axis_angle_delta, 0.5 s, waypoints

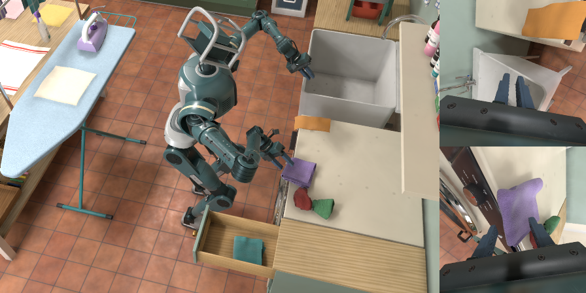R 435 -189 883, 75 -15 -65, 63 -13 76, 60. L 475 251 1029, 70 -3 -72, -72 2 -70, 14. Base. Camera 399 -1351 2458, -14 60 -79, 97 23 0

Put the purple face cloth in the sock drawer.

right position: 2.6 -0.6 -1.4; rotation: 0.42 0.88 0.24 0.1
left position: 0.0 0.0 0.0
base: 0.0 0.0 0.0
